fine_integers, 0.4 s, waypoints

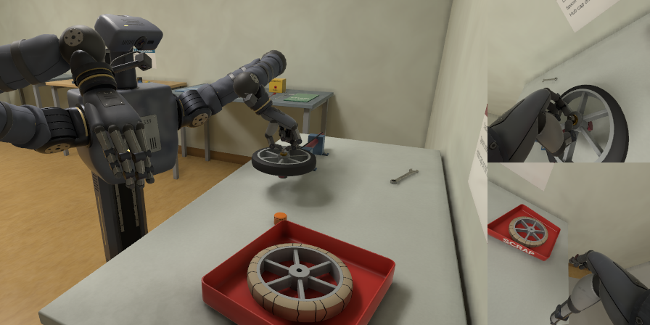R 529 -209 223, 0 0 -100, 100 0 0, 96, tips 15 -12 123, 21 106 124, 4 106 125, -13 107 122, -28 104 102. L 438 294 118, 4 3 -100, -73 -68 -5, 2, tips 17 -35 105, 19 -58 107, 7 -45 63, -10 -43 56, -22 -42 51. Base. Camera 1069 -428 434, -70 62 -35, 67 75 0
52893,-20877,22250,22205,22214,10,9600,1499,-1207,12306,2111,10568,12423,396,10635,12531,-1254,10673,12161,-2815,10439,10221,43752,29406,11804,-28397,12354,-319,174,1666,-3480,10511,1855,-5843,10693,651,-4466,6308,-1021,-4296,5579,-2220,-4153,5071,0,0,0

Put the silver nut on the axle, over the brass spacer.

53011,-20965,22187,22212,22214,-3,9600,1492,-1200,12307,2113,10562,12425,393,10631,12533,-1256,10666,12164,-2816,10434,10224,44068,29242,11393,-21092,22863,-592,0,1823,-3808,10389,1971,-5160,10468,649,-4468,6299,-1041,-4336,5617,-2189,-4154,5072,2,-2,-6
